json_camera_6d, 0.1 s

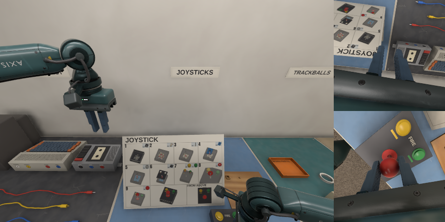R 224 380 421, -1 86 51, 39 -46 80, 33. L -203 51 405, -1 86 51, -100 -5 7, 21. Base. Camera 630, 0 -86 -51
{"right": {"position": [0.224, 0.380, 0.421], "rotation": [-0.923, -0.205, 0.326, 0.385, -0.465, 0.797], "gripper": 0.033}, "left": {"position": [-0.203, 0.051, 0.405], "rotation": [-0.086, 0.509, -0.856, -0.996, -0.051, 0.070], "gripper": 0.021}, "base": [0.000, 0.000, 0.000]}

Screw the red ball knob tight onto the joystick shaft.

{"right": {"position": [0.226, 0.381, 0.422], "rotation": [-0.626, -0.402, 0.668, 0.780, -0.318, 0.539], "gripper": 0.031}, "left": {"position": [-0.203, 0.050, 0.405], "rotation": [-0.086, 0.509, -0.856, -0.996, -0.051, 0.070], "gripper": 0.021}, "base": [0.000, 0.000, 0.000]}
